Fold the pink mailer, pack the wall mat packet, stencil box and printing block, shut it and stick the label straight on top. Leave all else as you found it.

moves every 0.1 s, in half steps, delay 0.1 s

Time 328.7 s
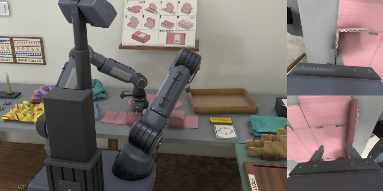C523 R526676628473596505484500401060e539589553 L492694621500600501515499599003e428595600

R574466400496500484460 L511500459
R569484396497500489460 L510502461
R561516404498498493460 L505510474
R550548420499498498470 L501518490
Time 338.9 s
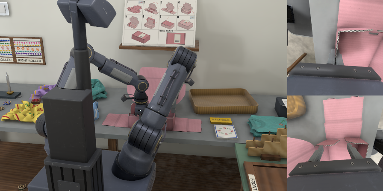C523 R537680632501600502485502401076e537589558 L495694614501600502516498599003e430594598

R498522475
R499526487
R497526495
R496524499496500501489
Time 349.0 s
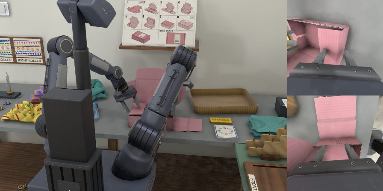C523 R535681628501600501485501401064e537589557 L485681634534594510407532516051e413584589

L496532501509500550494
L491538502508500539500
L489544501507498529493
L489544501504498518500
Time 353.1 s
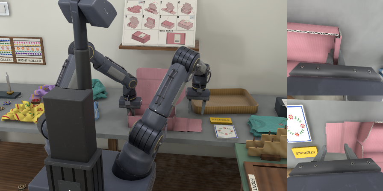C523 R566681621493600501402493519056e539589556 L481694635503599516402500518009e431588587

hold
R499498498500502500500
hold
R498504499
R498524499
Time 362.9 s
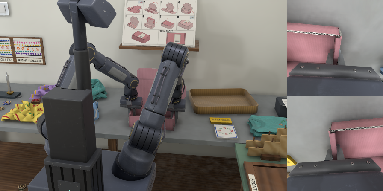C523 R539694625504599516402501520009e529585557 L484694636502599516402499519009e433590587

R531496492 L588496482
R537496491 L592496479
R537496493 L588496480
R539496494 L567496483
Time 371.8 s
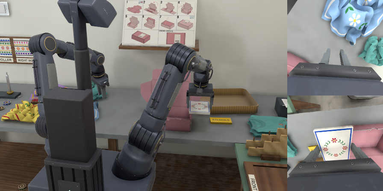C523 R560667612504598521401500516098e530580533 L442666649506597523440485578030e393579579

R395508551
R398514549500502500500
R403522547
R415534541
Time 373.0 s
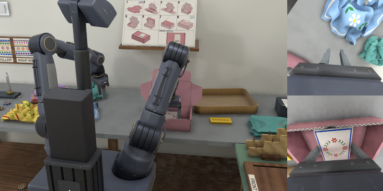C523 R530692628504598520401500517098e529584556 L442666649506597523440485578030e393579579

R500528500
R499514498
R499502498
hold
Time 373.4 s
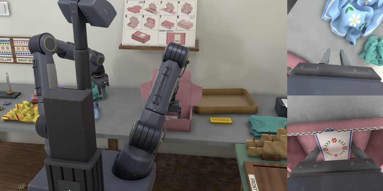C523 R530696628504598520402500517098e529585558 L442666649506597523440485578030e393579579

hold
R501498498500500500512
hold
hold
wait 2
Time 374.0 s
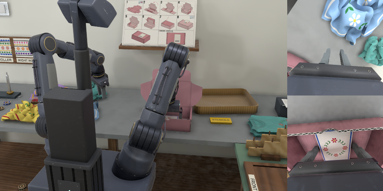C523 R530696628504598520402500517110e529585558 L442666649506597523440485578030e393579579

R498498499
R498480499
R500450500
R501426498
R499418498
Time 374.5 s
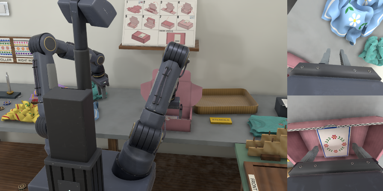C523 R530685628504598520402500517110e528583553 L442666649506597523440485578030e393579579

R514420493498496499500
R543420485496488499500
R575432474494480498465
R599450470492474500500
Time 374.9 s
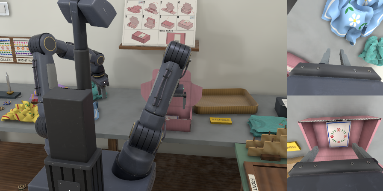C523 R541669624502598518400501507110e529581543 L442666649506597523440485578030e393579579

R610470469490470499500
R612484470488470497500
R613490470490468497500
R616494469490466497500
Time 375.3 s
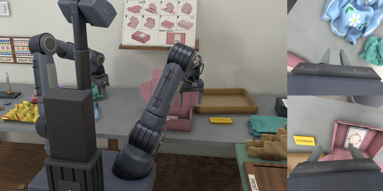C523 R562666619500599511401501487075e534583544 L442666649506597523440485578030e393579579

R615494473490464497500
R616496475488458497500
R611498480490450497500
R601500487493444496500
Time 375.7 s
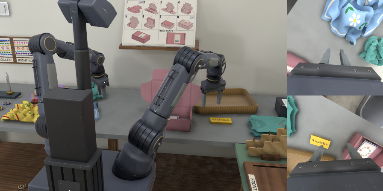C523 R587666614499600504410500457075e543590550 L442666649506597523440485578030e393579579

R580500496495440497500
R557502505495438497500
R538504512497438497500
R520504520499440498500
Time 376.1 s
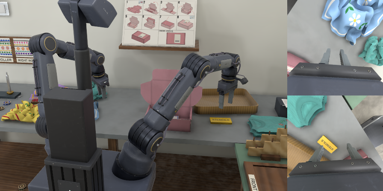C523 R601667615499600500441499419075e550597556 L442666649506597523440485578030e393579579

R510510525501440498500
R505518535500438500500
R507536543500442500500
R508560554500450500500
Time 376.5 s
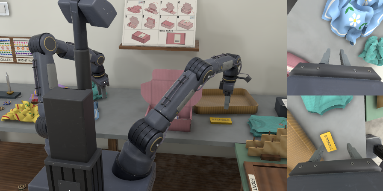C523 R603671622500600499476499403075e554604562 L442666649506597523440485578030e393579579

R506560547501466498500
R502532523
hold
R499496498502500501500
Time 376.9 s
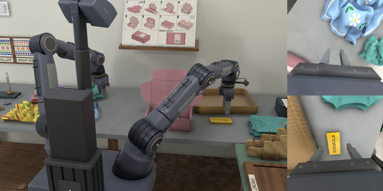C523 R604679628500600500491500400075e556610567 L442666649506597523440485578030e393579579

hold
hold
R499526504500502500497
R500552508
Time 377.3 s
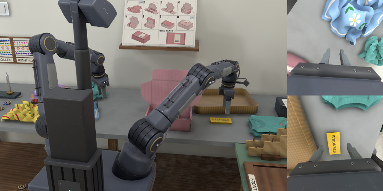C523 R604681629500600500491500400075e556611568 L442666649506597523440485578030e393579579

R498564508
R499556504
R498540499
R498526499
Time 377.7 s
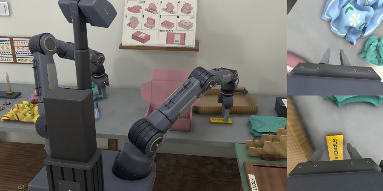C523 R604693630500600500491500400073e558616570 L442666649506597523440485578030e393579579

R498518499
R499516498
R499510498
hold
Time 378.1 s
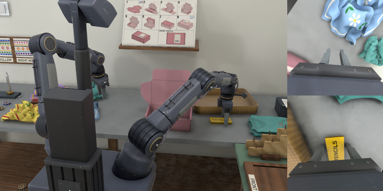C523 R604697630500600500491500400072e559617570 L442666649506597523440485578030e393579579

hold
R498496499501500498497
hold
R499498498500500500500
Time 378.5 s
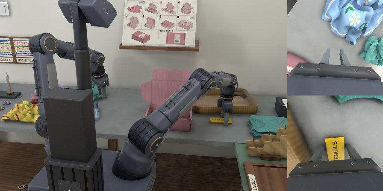C523 R604697630500600500491500400072e559617570 L442666649506597523440485578030e393579579

R499498498
hold
R498496499500500500497
hold
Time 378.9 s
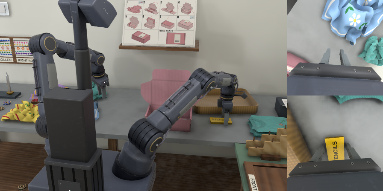C523 R605697630500600500491500400066e559617570 L442666649506597523440485578030e393579579

R498498499500500500497
hold
R497498497500500500497
hold
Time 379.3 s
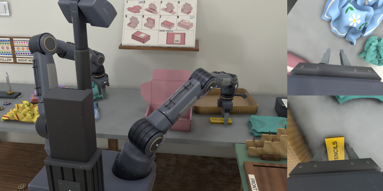C523 R604697630500600500491500400060e559617570 L442666649506597523440485578030e393579579

R498498499500500500497
hold
R498498499501500498497
hold
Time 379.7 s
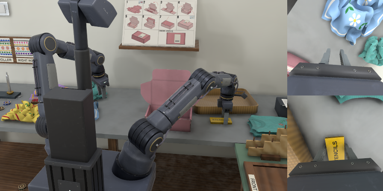C523 R604697630500600500491500400055e559617570 L442666649506597523440485578030e393579579

R499498498500500500497
hold
hold
R498498499500500500497
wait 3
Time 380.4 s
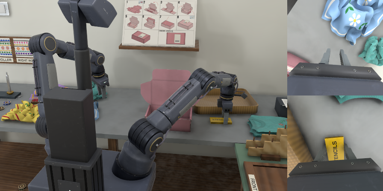C523 R604697630500600500491500400054e559617570 L442666649506597523440485578030e393579579

hold
hold
R496498499
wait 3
R499480498
R499458498
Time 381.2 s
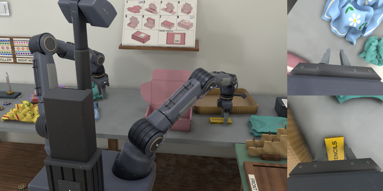C523 R604697630500600499491499400054e558616570 L442666649506597523440485578030e393579579

R497428497
R496408491
R493396473500506500500
R491400454500514500500
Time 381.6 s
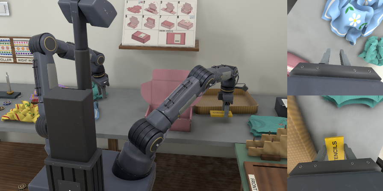C523 R604679628500600500489500401054e556610567 L442666649506597523440485578030e393579579

R490426452500530500500
R490456458500544500500
R490478466500552500500
R492484469500554500500
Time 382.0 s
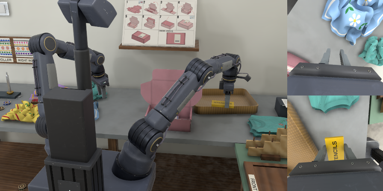C523 R602668620500600500466500406054e552601559 L442666649506597523440485578030e393579579

R489490472500552500500
R483492477500554500500
R472492480500554500500
R459492483500554500500
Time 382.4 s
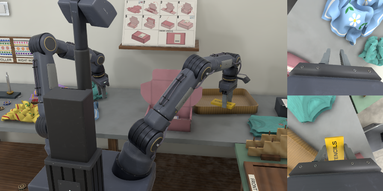C523 R600666615500600500432500427054e548596555 L442666649506597523440485578030e393579579

R440496490500552500500
R422498496500552500500
R401498505500550500500
R383500510500550500500
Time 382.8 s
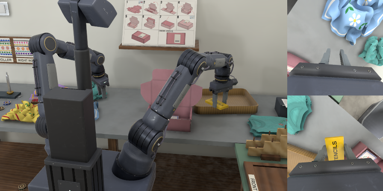C523 R586666613500600500409500458054e541588550 L442666649506597523440485578030e393579579

R380502514500544500500
R378504517500538500500
R381506518500534500500
R381508520500534500500
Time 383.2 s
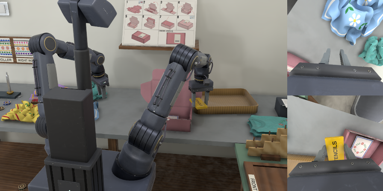C523 R561667617500600500401500487054e533583547 L442666649506597523440485578030e393579579

R381514520499532502500
R385522519501530502500
R401538515502526501500
R422552512500520500500
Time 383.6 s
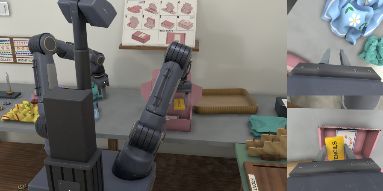C523 R536671621500600500401500510054e528582550 L442666649506597523440485578030e393579579

R457562505499512502500
R483568502
R501564498
R501556498
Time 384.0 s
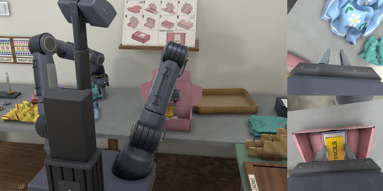C523 R528685622500600499402500518054e528585557 L442666649506597523440485578030e393579579

R501540498
R499528498
R501512498
hold
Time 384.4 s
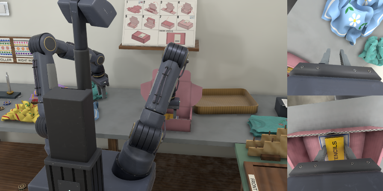C523 R529693622500600499402500517054e528586561 L442666649506597523440485578030e393579579

hold
hold
R498498499501500498513 L509498488499474496540
L516496477498448491540
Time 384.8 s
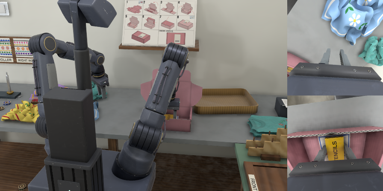C523 R529693622500600500402500517054e528586561 L443666648506597523434486574030e393578579

L511496476496438491540
R501494498 L491496485495438488540
R501472498 L463498498495440488539
R499446498 L435498512496442491500
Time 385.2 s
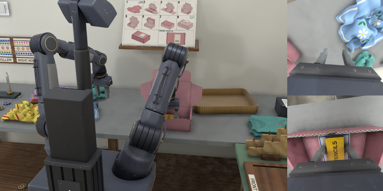C523 R529691622500600499402500517067e528586560 L441666646503597522408494538061e394578576

R498434499 L408500527498450493500
R502432494502498501500 L390500539498460493500
R519430468505486497500 L384500546499472496500
R537428437508474494500 L384500546499480498500
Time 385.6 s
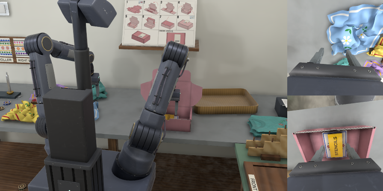C523 R530677620501600502401501513067e528582549 L420666653501598521400499508071e388578575

R554442413512462493500 L386500546501488498500
R562460400515456491500 L386500548501492498500
R565476395515454491500 L385502550500492500500
R563484395513454491500 L387502551
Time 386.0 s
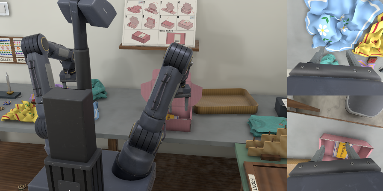C523 R543668600505599513402507484067e527578522 L395666664501598520400501500071e385580580

R563490395513452489500 L387504553502496501500
R557492403513456489500 L389504551502496501500
R537494437508472494500 L389506551501496502500
R512498476 L391508554501496502500
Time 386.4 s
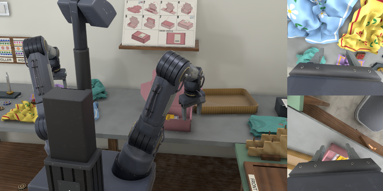C523 R554666581505597524411515458067e520580502 L372667675500598521400500497071e382585589

L388510555500496500500
L390512556500496500500
L394516557502496501500
L400522558502496501500
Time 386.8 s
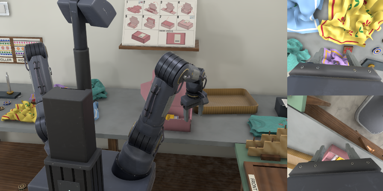C523 R554666581505597523411515457067e520580502 L349670687499598520400500495071e376597603

L409536563502496501500
L427546563502496501500
L455534544
hold
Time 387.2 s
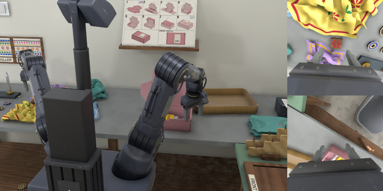C523 R554666582506597523411515457067e520580502 L332679699499598520400501492071e368617617

L499494502
L502494499
hold
hold
R502500499 L502496499
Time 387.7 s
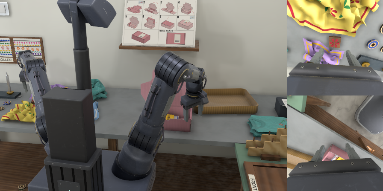C523 R554666581506597523411515457067e520580502 L333679700499598521400500492071e368617617

R505500497
hold
hold
hold
L502526501500500500497
